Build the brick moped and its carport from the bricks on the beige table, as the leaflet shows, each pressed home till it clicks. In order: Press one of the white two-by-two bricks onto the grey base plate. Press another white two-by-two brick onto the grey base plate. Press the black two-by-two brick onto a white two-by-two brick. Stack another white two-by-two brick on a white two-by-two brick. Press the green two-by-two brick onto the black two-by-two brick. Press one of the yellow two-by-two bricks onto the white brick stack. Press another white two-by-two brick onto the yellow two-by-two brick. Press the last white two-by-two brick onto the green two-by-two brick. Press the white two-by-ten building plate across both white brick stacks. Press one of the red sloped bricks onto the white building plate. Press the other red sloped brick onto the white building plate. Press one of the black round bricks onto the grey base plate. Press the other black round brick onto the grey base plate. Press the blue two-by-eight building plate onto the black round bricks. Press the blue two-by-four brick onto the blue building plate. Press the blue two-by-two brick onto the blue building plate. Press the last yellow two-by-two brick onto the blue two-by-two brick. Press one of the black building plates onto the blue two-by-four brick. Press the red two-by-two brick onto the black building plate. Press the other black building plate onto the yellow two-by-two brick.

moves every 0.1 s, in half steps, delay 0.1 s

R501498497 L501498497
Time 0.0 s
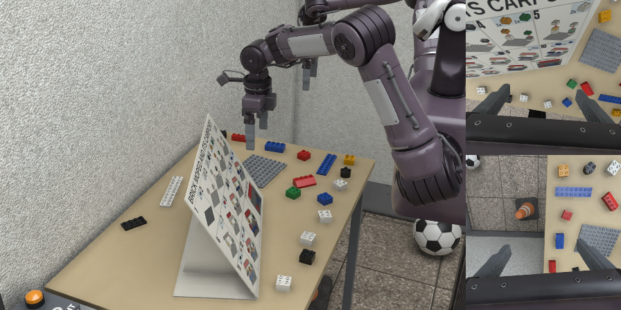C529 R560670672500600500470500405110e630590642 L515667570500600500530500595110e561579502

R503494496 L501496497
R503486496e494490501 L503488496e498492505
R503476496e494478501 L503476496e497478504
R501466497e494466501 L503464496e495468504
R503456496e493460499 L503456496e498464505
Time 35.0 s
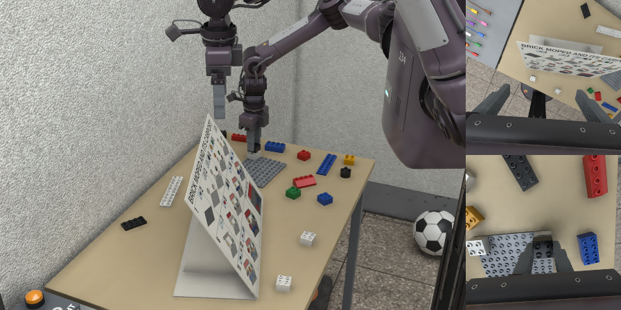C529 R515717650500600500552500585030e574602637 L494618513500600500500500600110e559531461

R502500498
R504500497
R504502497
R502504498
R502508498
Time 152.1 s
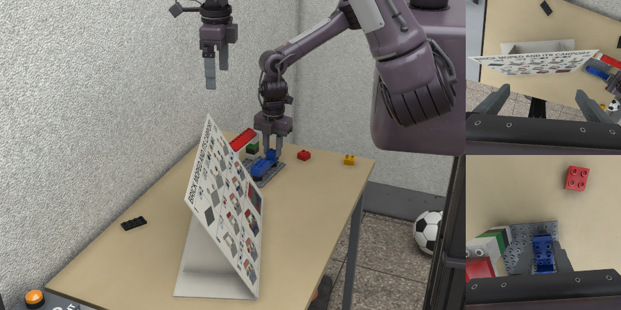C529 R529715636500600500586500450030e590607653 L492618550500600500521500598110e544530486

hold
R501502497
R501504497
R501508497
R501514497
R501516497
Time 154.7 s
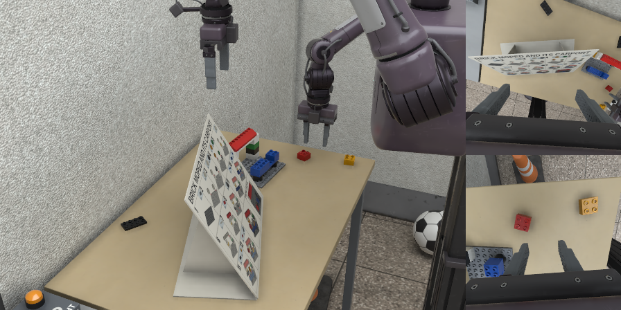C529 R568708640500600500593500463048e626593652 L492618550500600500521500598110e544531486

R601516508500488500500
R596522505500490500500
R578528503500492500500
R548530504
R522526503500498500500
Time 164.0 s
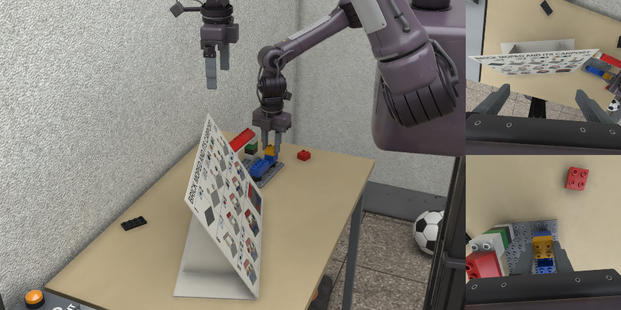C529 R528712636500600500587500451030e590606653 L492618549500600500521500598110e544531487

hold
R502516499
R502518499
R502520499
R502522499
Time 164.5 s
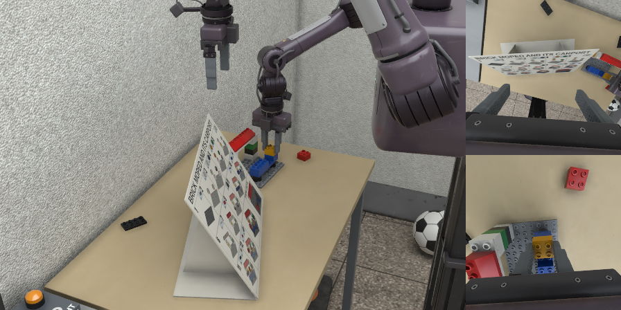C529 R528712636500600500587500451030e590606653 L492618549500600500521500598110e544531487

hold
hold
R502510499
R502500499500498500511
R502496499
R503496497
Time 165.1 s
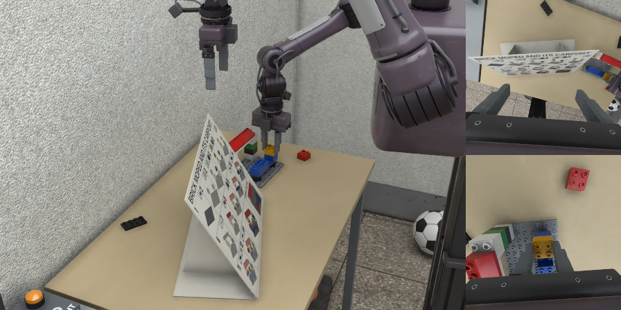C529 R528712636500600500587500451030e590606653 L491618550500600500521500598110e544531487

hold
R504492494
R503476497
R502462499
R502472499
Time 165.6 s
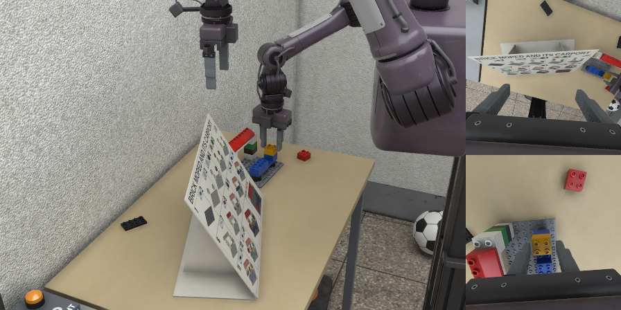C529 R528707636500600500588500452041e592605654 L492618550500600500521500598110e544530486

hold
R503498497
R502498495500500500471
hold
R501498497
hold
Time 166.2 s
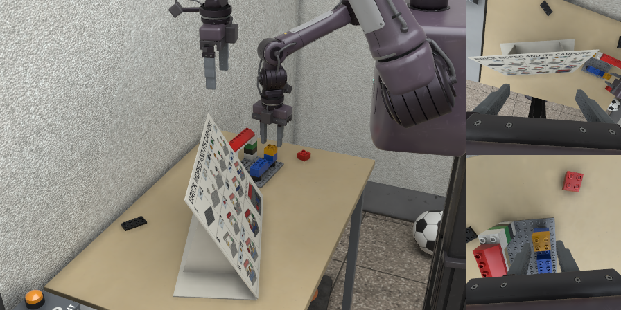C529 R528706636500600500587500451041e592604654 L492618550500600500521500598110e544530486

hold
hold
hold
R501504497
R501510497
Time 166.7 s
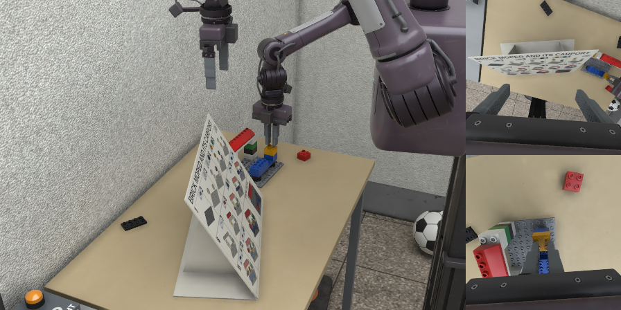C529 R528706636500600500587500452012e592604654 L492618550500600500521500598110e544530486

R504512499
R502514499
R501516497
R502522499
hold
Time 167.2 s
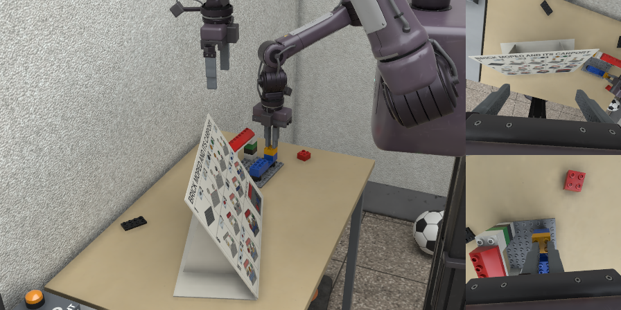C529 R528708636500600500588500452013e591605654 L492618549500600500521500598110e544530487

hold
R502526499
R502528499
R502530499
R502532499
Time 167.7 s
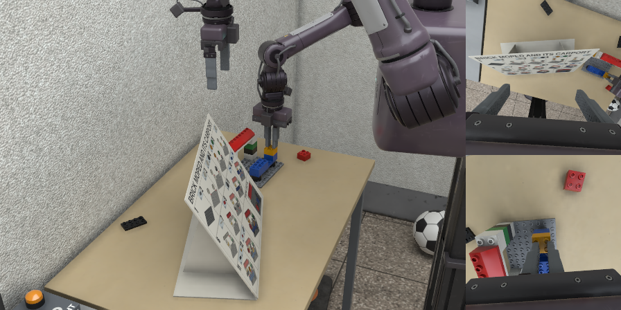C529 R528708636500600500588500452013e591605654 L492618549500600500521500598110e544531487

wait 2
R502534499
R502536499
R502538499
R502540499
hold
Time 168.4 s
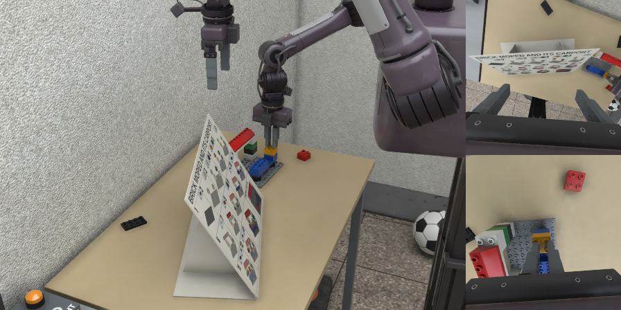C529 R528708636500600500588501452013e591605654 L492618549500600500521500598110e544531487

hold
R502518499
R502496499
R501476497
R502456495
R508430493e510472505
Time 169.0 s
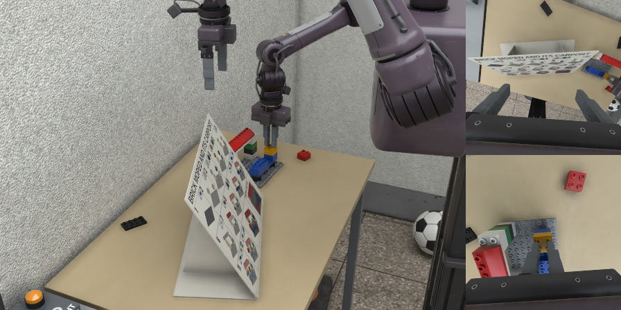C529 R527705637501600500588499452012e593604654 L490619551501600499521500598110e544531487

R508414493501500502536
R503410497
R500414500
R498428501
R499444498e496476499 Le494504507
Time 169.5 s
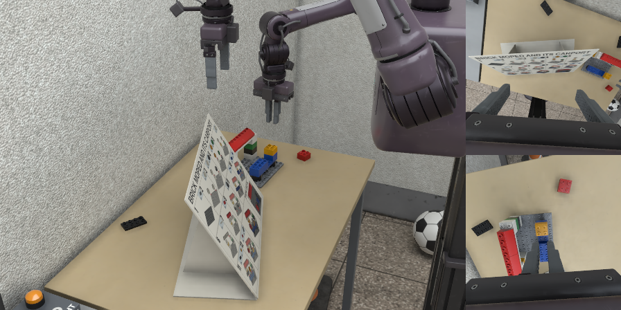C529 R528682636499600500587501451015e598598655 L492618550500600500521500598110e545531487

R501456497e494468500 Le493504505
R503464497e493470498 Le493504505
R505478496e492480496
R503490497
hold
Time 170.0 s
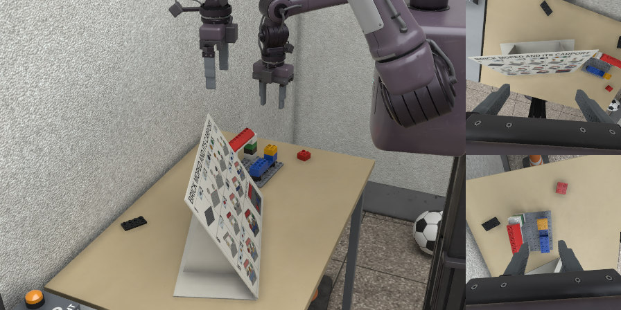C529 R528673636500600500587500451048e598591655 L492618550500600500521500598110e544531486

hold
hold
hold
B502501503
B510504512
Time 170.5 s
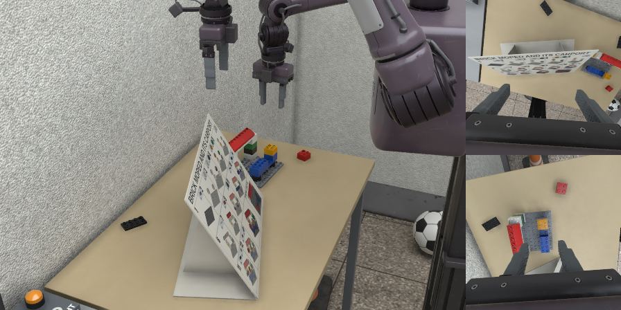C529 R528673636500600500587500452048e597591655 L491618550500600500521500598110e544531486

B522509523
B532513533
R487500494501500497500 B538516540
B540517543
B537516541
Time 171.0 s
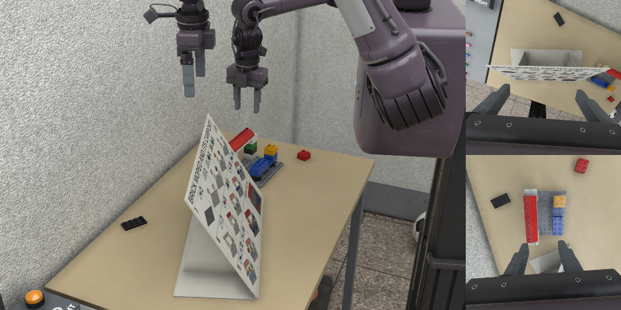C529 R504673625500600500592500460048e570591651 L476618536500600500512500599110e534531477

R512496499 B532513536
B523509526
B512505514
hold
hold
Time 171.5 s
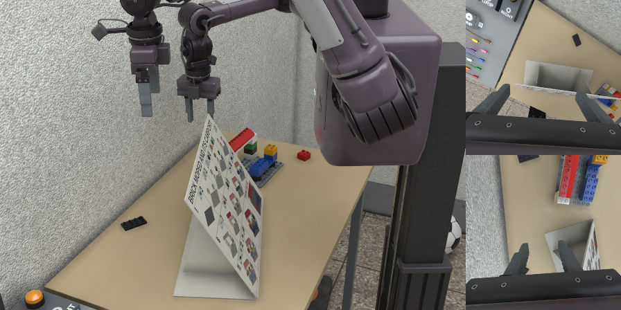C529 R476673608500600500596500471048e541592642 L459618516500600500500500600110e524530465

hold
hold
hold
hold
hold
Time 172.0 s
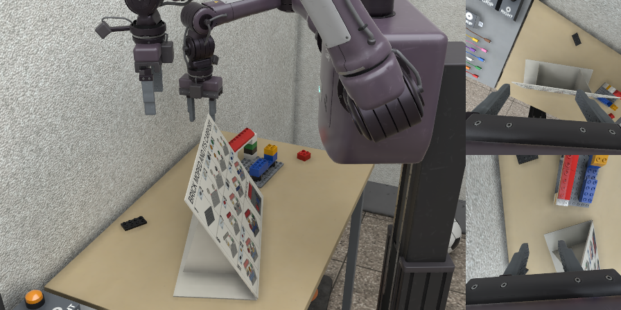C529 R477673609500600500596500471048e540591642 L459618517500600500500500600110e524531466

hold
hold
hold
E497494
E490481
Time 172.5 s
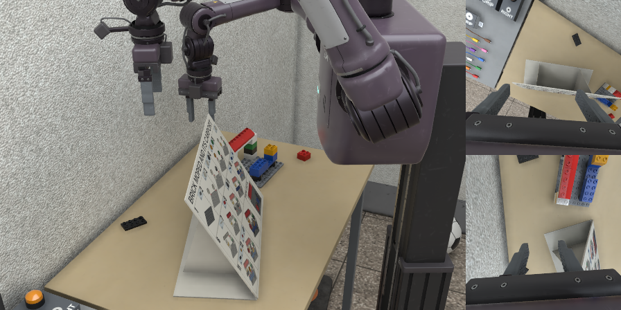C529 R477673609500600500596500471048e541591642 L460618517500600500500500600110e524531466

E484469
E485470
hold
hold
hold
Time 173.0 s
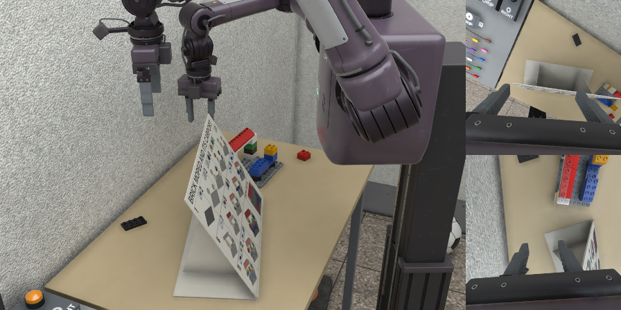C529 R477673609500600500596500471048e540591642 L459618517500600500500500600110e524531466

hold
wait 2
R502494498
R501474496e495480497
R498450492e492454493
R490428484500504500500e485434487
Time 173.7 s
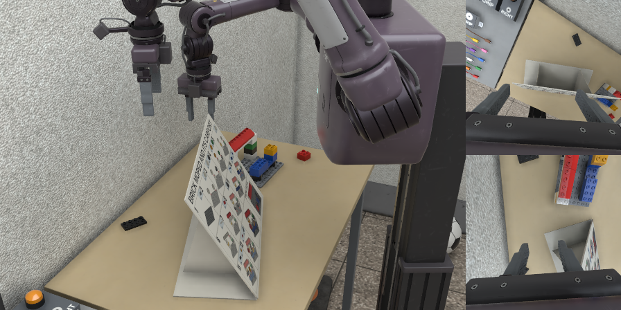C529 R477670609500600500596500471048e540587642 L459618517500600500500500600110e524531466

R483422475500510500500e475430479
R467444460500516500500e457440470
R454478448500522500500e439456462
R447516440500524500500
R447538440500524500500
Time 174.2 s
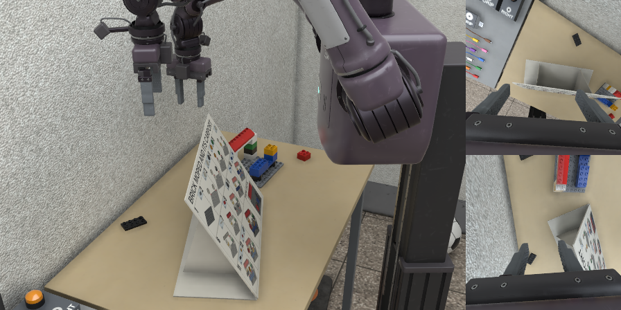C529 R468657599500600500591500458048e528573633 L459618517500600500500500600110e524531466

R454546444500522500500
R461548451500518502500
R466550456500516502500
R467550460498516502500
R467552460498516502500
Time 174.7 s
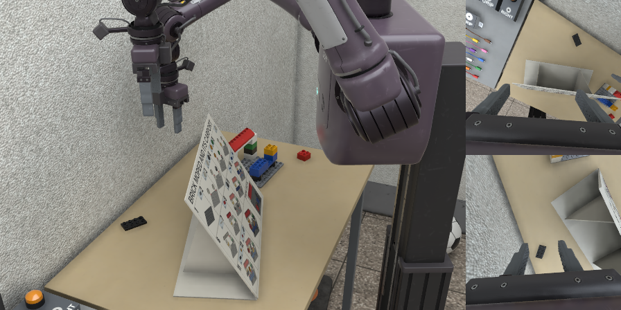C529 R455671586501600500581500441048e512576623 L459618517500600500500500600110e524531466

R468554462500514500500
R468556462500514500500e451526449
R469556461500514502500
R472556463500514502500
R472556465500514502500
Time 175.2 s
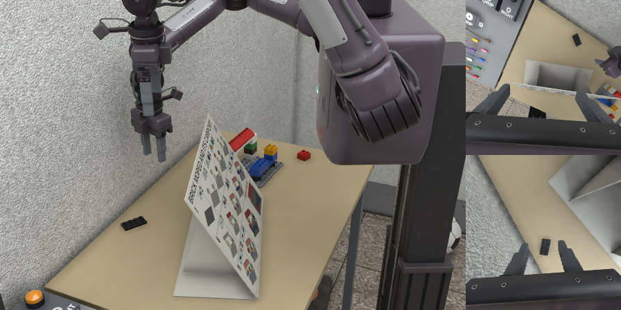C529 R445687576500600500572500430048e500584611 L459618517500600500500500600110e524531466

R473558467500514500500
R472560465498514500500
R470564463498514502500
R470570463500514502500
R472572465500514502500
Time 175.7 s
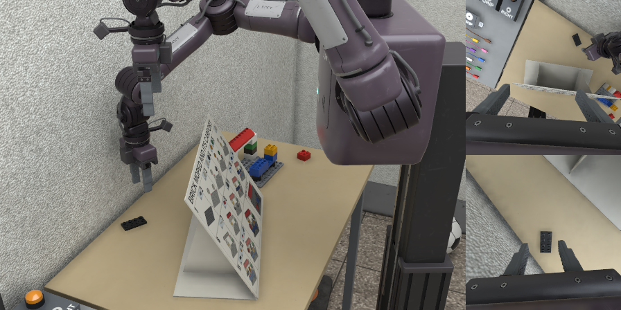C529 R437705566500600500562500421048e492598596 L459618517500600500500500600110e524531466

R475568468500512502500e483558426
R486554480e489542439
R494534489500502502500e496532460
R499514496
R504504501500502500500
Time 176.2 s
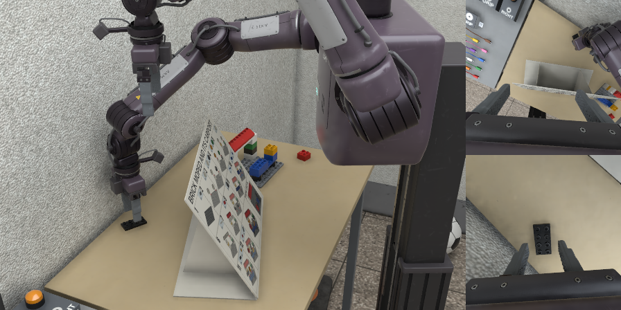C529 R431720561500600500556500417048e490608585 L459618517500600500500500600110e524531466

hold
hold
R504510499
R504524501
R504528501
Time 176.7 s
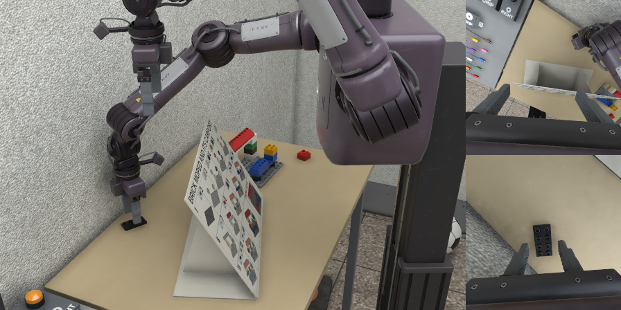C529 R432722561500600500555500417048e490611584 L459618517500600500500500600110e524531466

R504520501
R506510499
hold
hold
R504498499500500502460
